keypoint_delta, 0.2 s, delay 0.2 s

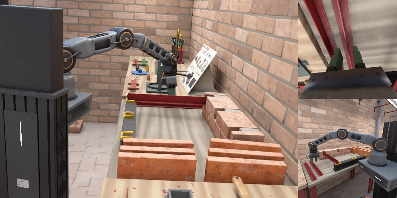R 150 464 1827, 14 99 1, 4 0 -100, 30. Base. Camera 1298, 2 26 96, 100 -6 0

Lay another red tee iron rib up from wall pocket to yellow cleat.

R500526500 B500500500
